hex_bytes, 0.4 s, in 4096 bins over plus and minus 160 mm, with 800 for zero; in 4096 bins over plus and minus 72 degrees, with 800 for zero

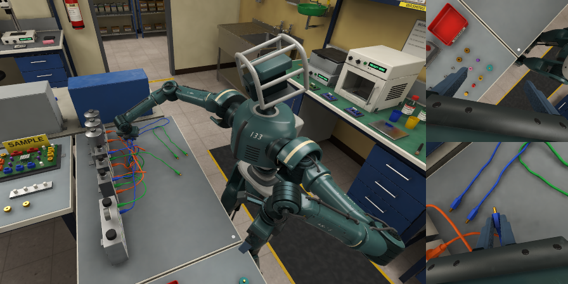R -439 892 1138, 1 86 51, 100 0 -2, 14. L 139 648 393, -21 97 16, 59 -1 81, 110. Base. Camera 940, 2 62 78, 100 -3 0

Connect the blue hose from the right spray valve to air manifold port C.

8909E348F87180B73BFFF800800800800800800000800800800
